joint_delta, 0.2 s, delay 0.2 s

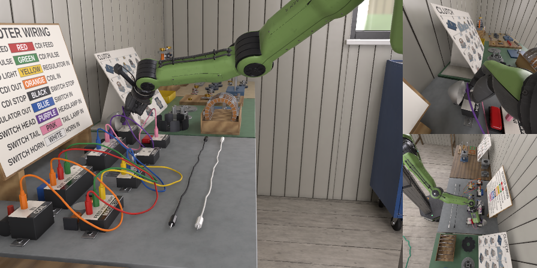R joints 19 51 50 -59 118, 442 -749 80, 45 -31 -83, -50 -86 5, 0, tips 15 36 125, 16 58 126, 7 44 65, -10 42 58. Torso joints 758. Base. Camera 608 410 358, -33 -90 -28, -94 34 0

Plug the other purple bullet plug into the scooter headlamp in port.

R501497491512496499t501511496i501488496m500501499r500500499 B500500500
